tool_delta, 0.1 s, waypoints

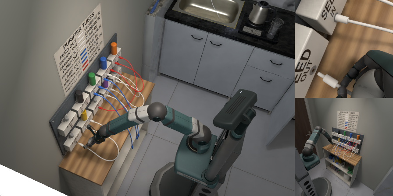R -289 1624 804, -72 53 -44, 19 77 61, 0, tips 18 38 107, 19 52 108, 7 45 63. Base. Camera 2517, 5 80 60, 100 -6 0

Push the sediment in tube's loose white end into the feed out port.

R504500502500500500500t502513492i503488492m500500500 B500500499
